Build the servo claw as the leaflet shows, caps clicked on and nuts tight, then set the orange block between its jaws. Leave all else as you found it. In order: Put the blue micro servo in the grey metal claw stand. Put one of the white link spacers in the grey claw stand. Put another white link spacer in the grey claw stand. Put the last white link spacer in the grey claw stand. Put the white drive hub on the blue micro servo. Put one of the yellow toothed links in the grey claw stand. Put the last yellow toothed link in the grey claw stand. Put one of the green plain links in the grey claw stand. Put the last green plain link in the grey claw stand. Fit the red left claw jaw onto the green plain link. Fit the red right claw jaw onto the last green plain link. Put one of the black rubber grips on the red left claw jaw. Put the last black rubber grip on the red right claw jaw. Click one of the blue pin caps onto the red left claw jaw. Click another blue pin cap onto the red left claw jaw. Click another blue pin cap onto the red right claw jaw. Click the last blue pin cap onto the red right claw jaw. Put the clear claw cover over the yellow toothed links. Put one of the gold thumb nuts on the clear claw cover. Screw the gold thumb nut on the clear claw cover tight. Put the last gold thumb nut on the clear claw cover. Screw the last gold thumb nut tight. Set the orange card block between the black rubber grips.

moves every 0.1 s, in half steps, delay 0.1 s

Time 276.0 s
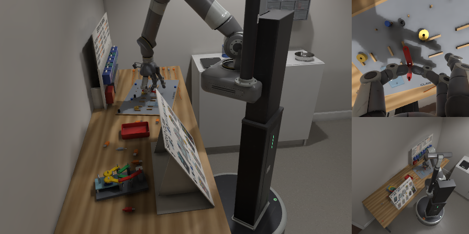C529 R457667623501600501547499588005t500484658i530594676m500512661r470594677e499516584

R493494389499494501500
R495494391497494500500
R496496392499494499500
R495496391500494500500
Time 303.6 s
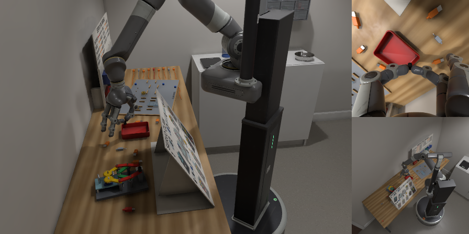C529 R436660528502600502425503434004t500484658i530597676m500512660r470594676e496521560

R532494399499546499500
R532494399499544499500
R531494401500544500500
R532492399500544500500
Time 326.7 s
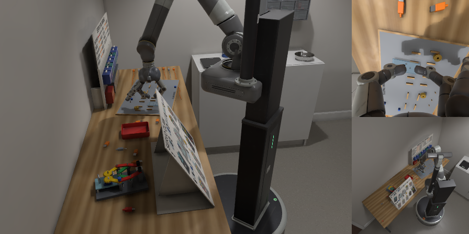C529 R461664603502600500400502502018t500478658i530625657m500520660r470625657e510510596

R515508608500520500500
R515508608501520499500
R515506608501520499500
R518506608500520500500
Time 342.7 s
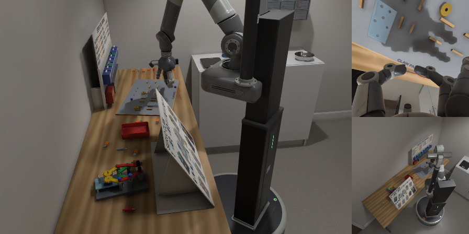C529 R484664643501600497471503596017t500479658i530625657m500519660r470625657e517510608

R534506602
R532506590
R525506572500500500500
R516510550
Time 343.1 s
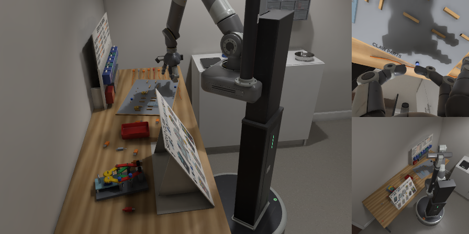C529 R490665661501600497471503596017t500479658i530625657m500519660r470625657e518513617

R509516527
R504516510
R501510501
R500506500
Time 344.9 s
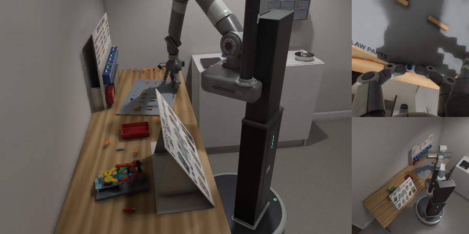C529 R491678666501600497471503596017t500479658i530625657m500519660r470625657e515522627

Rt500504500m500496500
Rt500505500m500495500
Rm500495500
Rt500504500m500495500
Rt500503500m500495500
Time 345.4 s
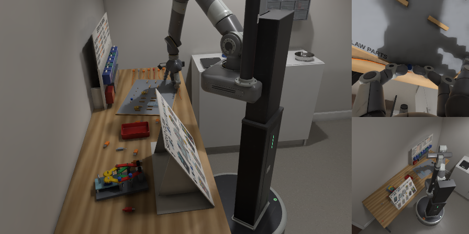C529 R491678666501600497471503596008t500483658i530625657m500514660r470625657e515522627

Rt500503500m500495500
Rt500500499i500499501m500497498r500499501
Rt500502498i500494505m500496497r500494505
Ri500493506r500493506
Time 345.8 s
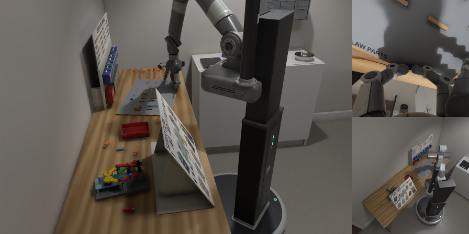C529 R491678666501600497471503596006t500484659i530625657m500513661r470625657e515522627

R500494500t500504498i500492506m500495498r500492506
R500486500i500492506m500494498r500492506
R500478500t500505498i500492506m500493497r500492506
R500472500t500505497i500492505m500492496r500492505
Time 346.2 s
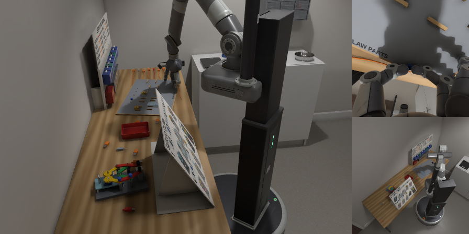C529 R491676666501600497471503596005t500483658i530615665m500512660r470615665e516520626

R500472500t500506497i500492505r500492505
R500474500i500492505m500491495r500492505
R501486499t500507496i500492505m500490495r500492504
Ri500492505r500492504
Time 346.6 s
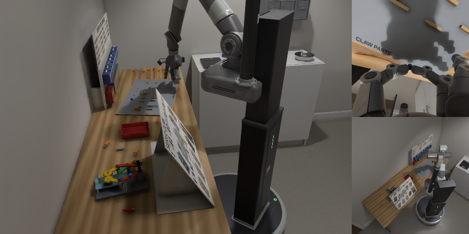C529 R491670666501600497471503596005t500484658i530606670m500512660r470606670e518517623

R500500500i500493503r500492504
hold
R500500497i500497501r500496502
R495498483
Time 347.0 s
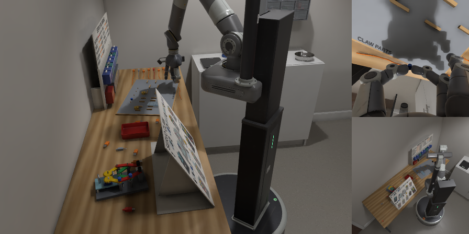C529 R491670666501600497471503596005t500484658i530597675m500512660r470597675e518517623

R489496464i500498501
R481494438
R476494418
R473494403
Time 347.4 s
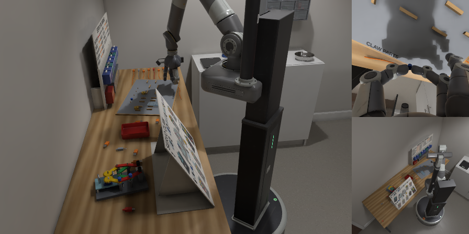C529 R489669658501600497471503596005t500484658i530595676m500512660r470595676e517515619

R470494394
R469492393
R469492393500500500500
R469494393
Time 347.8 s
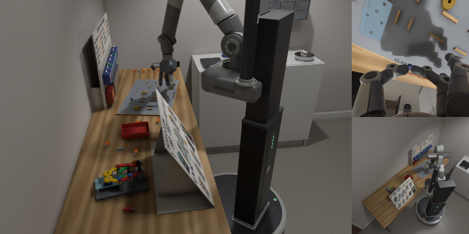C529 R483668636501600498471502596005t500484658i530595676m500512660r470595676e514511605

R469494393500500500500
R470494394
R470492394
R469492393500500500500
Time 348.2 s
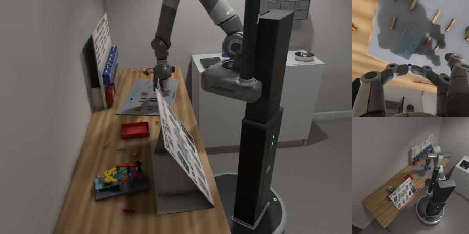C529 R476666612501600498471502596005t500484658i530595676m500512660r470595676e511508590

R469494393
R470494391
R470494394
R470492394
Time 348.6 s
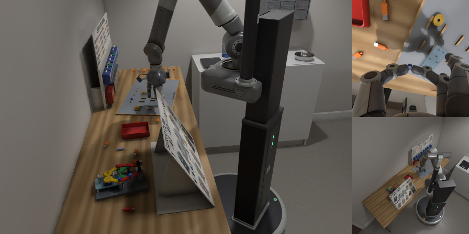C529 R469665588501600499471501596005t500484658i530595676m500512660r470595676e511507575

R469494393
R470494391
R470494391
R470492394
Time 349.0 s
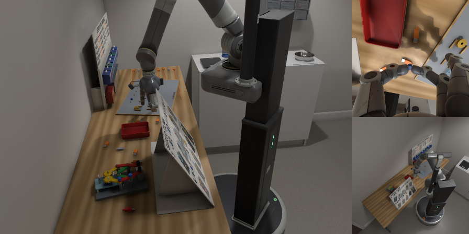C529 R463663564501600499471501596005t500484658i530595676m500512660r470595676e511508561

R470494394501500501500
R470494394
R470494391499500501500
R472494393
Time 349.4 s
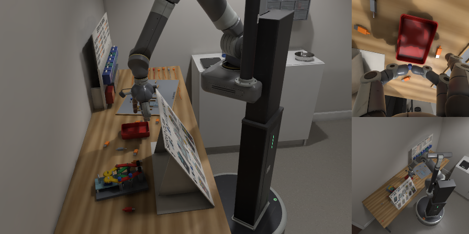C529 R456662540501600500471500596005t500484658i530595676m500512660r470595676e512512548

R472494393
R472494390
R473494391
R473494394
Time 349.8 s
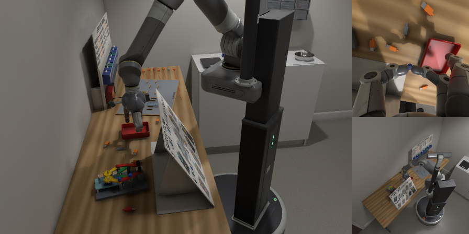C529 R450661515501600499471501596005t500484658i530595676m500512660r470595676e511517536

R473496394497500500500
R473496391
R476496391
R477496393497500500500
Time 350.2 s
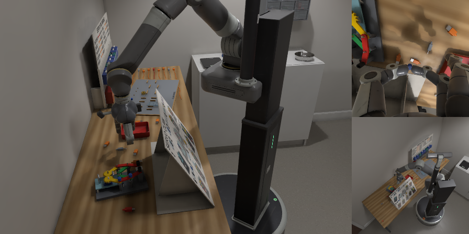C529 R444660491501600499472501596005t500484658i530595676m500512660r470595676e510525525

R477496399496500501500
R479498416
R484500433
R491504454
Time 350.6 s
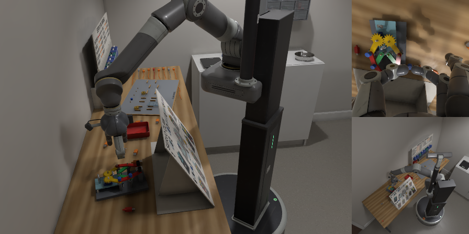C529 R439659469501600498472502596005t500484658i530595676m500512660r470595676e508536516

R494508476
R498508491
R499508499
hold
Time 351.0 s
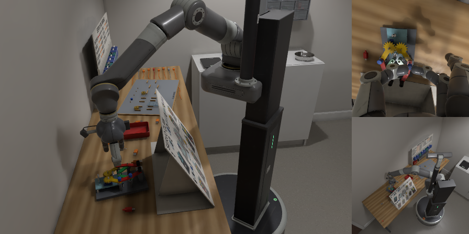C529 R438660462501600498471503596005t500484658i530595676m500512660r470595676e507541513

R500502500
hold
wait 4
R501504501500502500500
R500508500
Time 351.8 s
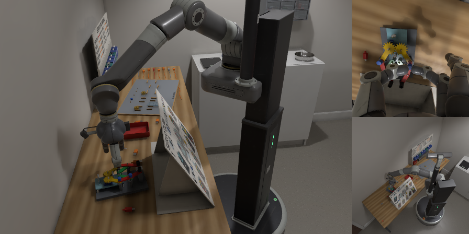C529 R438661462501600497471503596005t500484658i530595676m500512660r470595676e507541513

R500508500
R500506500
R501506501
R501506501
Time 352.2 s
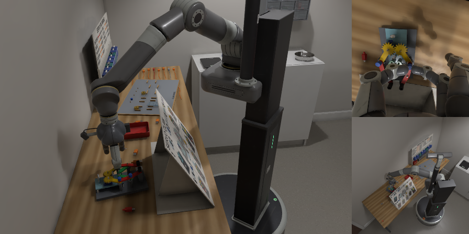C529 R438663462501600497472503596005t500484658i530595676m500512660r470595676e507542512

R500508500
R500508500
R500508500
R501510501
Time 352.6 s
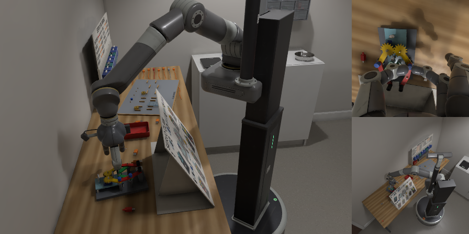C529 R438664462501600497472503596005t500484658i530595676m500512660r470595676e506543512

hold
hold
R501506501
R501504501
hold
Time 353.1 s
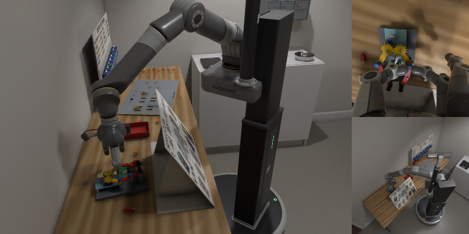C529 R437664462500600497472503596005t500484658i530595676m500512660r470595676e506543512

hold
Rt500503498m500495498
Rt500500499m500499500
Rt500498500m500501500
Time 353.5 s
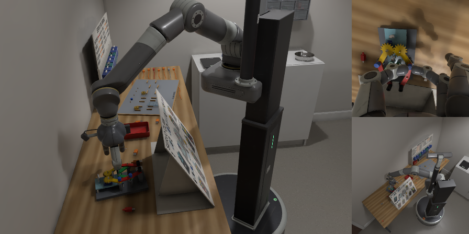C529 R437664462500600497472503596005t500483658i530595676m500512660r470595676e506543512

Rt500497500m500503500
Rt500496500m500505500
hold
hold
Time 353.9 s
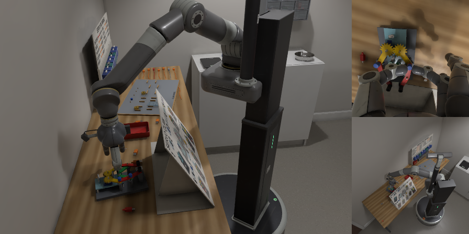C529 R438665462501600497472503596011t500480658i530595676m500515660r470595676e506543512

R500498500t500500501i500514493m500502500r500514493
R500488500t500499500i500520489m500503500r500520489
R500472500i500522486r500520488
R501464518500506500500i500515489r500515489
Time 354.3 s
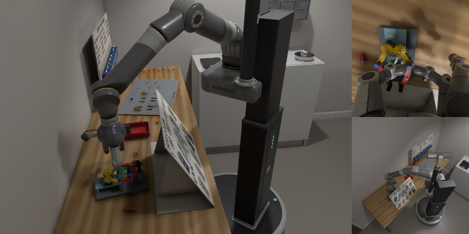C529 R438663462501600497472503596016t500479658i530610668m500518660r470610668e507542513

R501470551500516500500i500511492r500511492
R498482581500524500500i500507495r500507494
R497496600501530499500r500504497
R500506609501534499500i500501499
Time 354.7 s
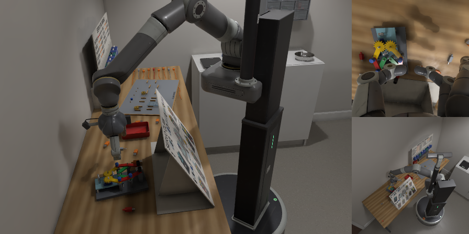C529 R437658472500600497483503598017t500479658i530623658m500519660r470623658e509535517

R500508612501536499500r500503497
R500506612501536499500i500502498
R498508610501534499500r500501499
R498508610501534499500i500504496
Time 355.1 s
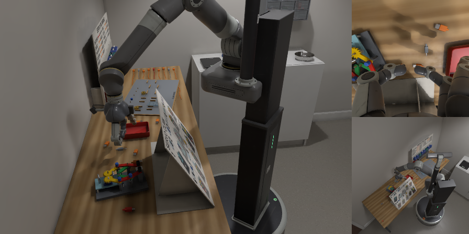C529 R437659497500600497510503599017t500479658i530622660m500519660r470624657e509527525

R498508610501534501500
R500508612501534501500
R501508610501534499500
R498508610501534499500i500504496
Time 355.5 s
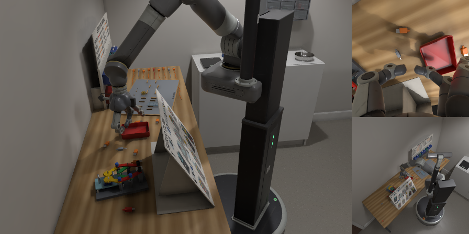C529 R437661525499600498539503592017t500479658i530622659m500519660r470625657e506522535

R498508610501534499500
R498506610501536499500
R498508610501534499500
R498508610503534500500
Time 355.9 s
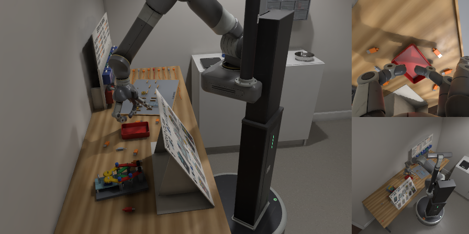C529 R436663546499600498560502580017t500479658i530622659m500519660r470625657e503521541

R498508610503534500500
R498508610500534500500
R495508610500534500500
R494508612500532500500
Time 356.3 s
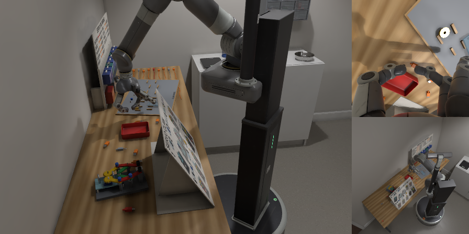C529 R436665571499600499579501562017t500479658i530622659m500519660r470625657e498522550

R495508610500532500500
R495508610500532500500
R493508610501532501500
R491508609501530501500
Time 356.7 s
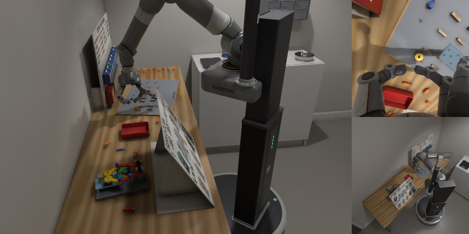C529 R434667598499600499593501537017t500479658i530622659m500519660r470625657e490527562

R489508606501528501500
R488506596501524501500
R487506577500518503500
R488504555500512503500
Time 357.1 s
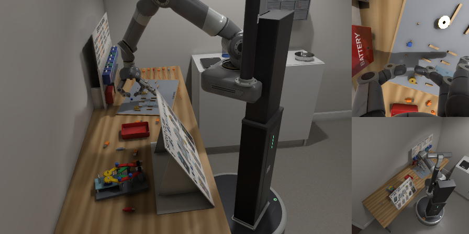C529 R432668618499600500598501519017t500479658i530622659m500519660r470625657e486531570

R490502534501508501500
R492500518
R495500510
R498500507
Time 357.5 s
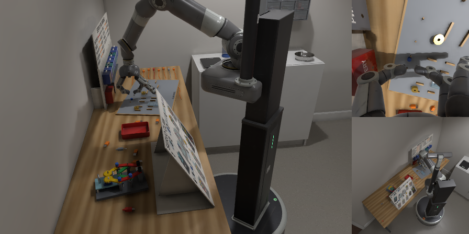C529 R429669627498600500599502513017t500479658i530622659m500519660r470625657e483535575

hold
R499500501
hold
hold
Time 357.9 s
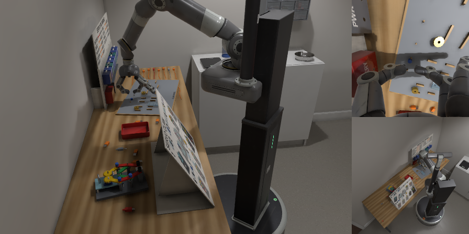C529 R429669628497600500599503513017t500479658i530622659m500519660r470625657e483535575

hold
R500512500499500501500
R500524500
R499532501
R500532500
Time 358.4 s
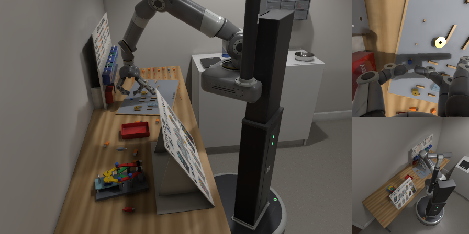C529 R429672628497600499599503513017t500479658i530622659m500519660r470625657e482536576

R500526500
R500516500
R501508501
hold
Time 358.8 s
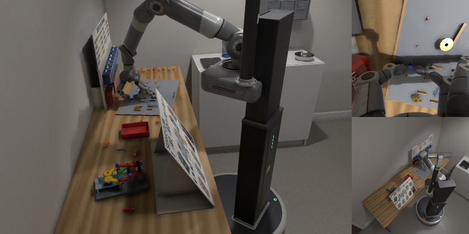C529 R429678628497600499599503513017t500479658i530622659m500519660r470625657e480540578

hold
Rt500504500i500503497m500496500
Rt500505500m500495500
Rm500495500
Rt500504500i500503497m500495500
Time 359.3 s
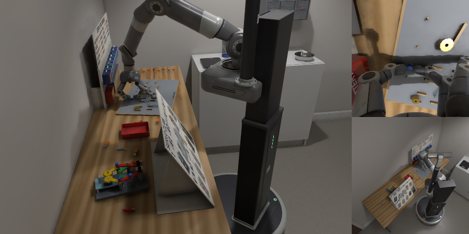C529 R429678628497600499599503513011t500482658i530621660m500516660r470625657e480540578

Rt500503500m500495500
Rt500503500m500495500
Rt500500499m500498499
Rt500502498i500501499m500495497r500495504
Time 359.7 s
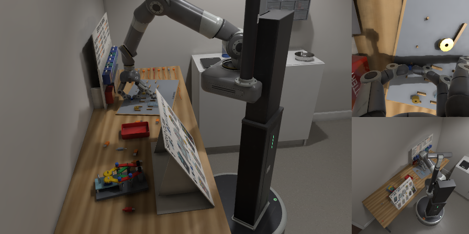C529 R429678628497600499599503513005t500484658i530621661m500513661r470625657e480540578

Rt500504496i500497502m500492494r500493506
Rt500505497i500494505m500491495r500493506
Rt500507497i500493505m500490495r500492506
R500494500i500494505r500492506
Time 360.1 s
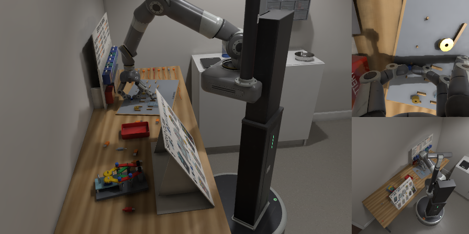C529 R429678628497600499599503513005t500483658i530616665m500512660r470618662e480540577

R499488499i500494505r500492506
R499480499i500493505r500492505
R500472500t500506496i500496503r500492505
R501470501i500498501r500492505
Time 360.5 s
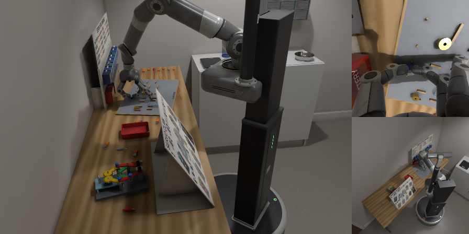C529 R429675628497600499599503513005t500484658i530610669m500512660r470611668e481538577

R500474500r500492505
R500486500r500492504
Ri500497501
Ri500496503r500496502
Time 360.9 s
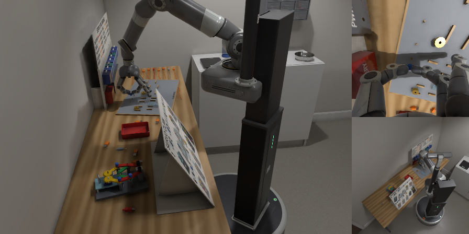C529 R429670628497600499599503513005t500484658i530607670m500512660r470601674e483535576

Ri500495503r500496502
R500498497
R502496482500498500500i500501499
R504496463500492500500i500500499r500499500
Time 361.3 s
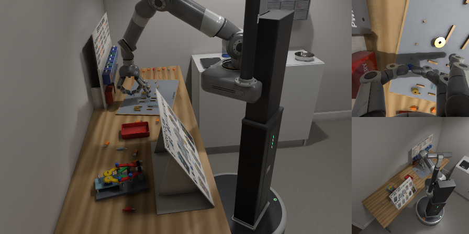C529 R429670628497600499599503513005t500484658i530602674m500512660r470595676e483535576

R508496441500486500500i500499500
R507494422500482500500i500496502
R510492404500480500500i500494503
R513492396500478500500
